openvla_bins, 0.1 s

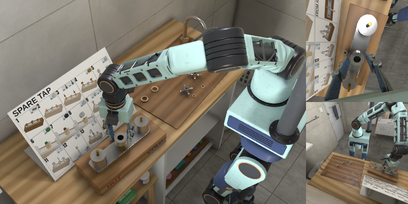R -113 117 1206, 1 65 76, 97 18 -17, 54. Base. Camera 1126, -1 -65 -76

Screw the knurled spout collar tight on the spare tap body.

128 128 127 127 100 94 101 128 128 128
